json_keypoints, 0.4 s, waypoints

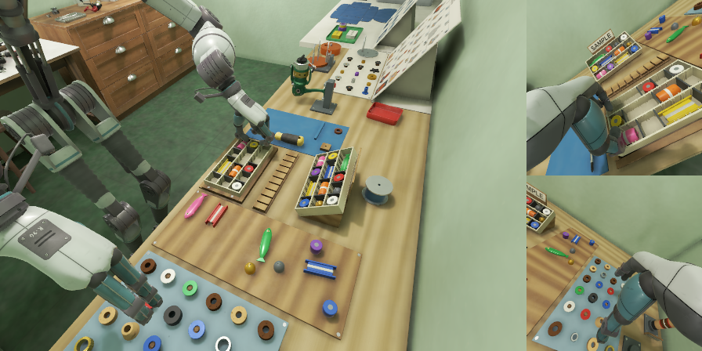R 583 -333 171, 0 0 -100, 100 0 0, 119, tips 21 -14 152, 30 130 154, 6 130 155. L 531 216 27, 5 0 -100, -100 -1 -5, 23, tips 24 -27 133, 25 -88 135, 9 -54 85. Base. Camera 876 -366 582, -33 60 -73, 89 45 -3
{"right": {"points": [583.5, -332.8, 291.1, 513.9, -332.5, 171.2, 652.9, -332.7, 171.1], "thumb": [21.3, -13.6, 151.9], "index": [29.9, 129.6, 153.6], "middle": [5.8, 130.3, 154.5]}, "left": {"points": [524.8, 215.2, 146.9, 509.2, 215.3, 25.9, 552.6, 215.9, 28.1], "thumb": [24.0, -27.1, 133.4], "index": [25.1, -87.6, 135.1], "middle": [8.9, -54.2, 85.1]}, "base": [0.0, 0.0, 0.000]}

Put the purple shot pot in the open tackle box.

{"right": {"thumb": [21.2, -13.5, 151.9], "index": [30.0, 129.5, 153.6], "middle": [5.7, 130.2, 154.5]}, "left": {"points": [526.6, 211.3, 157.9, 511.8, 211.4, 37.0, 553.5, 212.0, 39.1], "thumb": [23.9, -28.9, 133.1], "index": [25.1, -88.4, 135.0], "middle": [8.9, -54.0, 92.0]}, "base": [0.1, 0.0, 0.000]}
